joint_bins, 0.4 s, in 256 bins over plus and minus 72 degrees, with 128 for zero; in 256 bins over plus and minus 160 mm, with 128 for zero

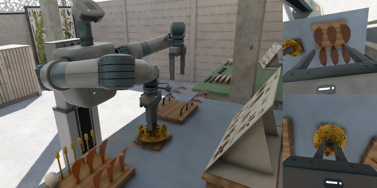R joints 101 11 -104 125 -88 74 -71, 405 23 83, 0 0 -100, 5 -100 0, 35. L joints 111 72 -85 136 -67 103 -113, 382 354 247, 0 0 -100, -1 100 0, 128. Torso joints 666. Base. Camera 889 -739 578, -54 77 -34, 83 56 -5

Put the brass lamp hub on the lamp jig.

128 128 128 128 128 128 128 123 128 128 128 128 128 128 128 255 128 128 128 128
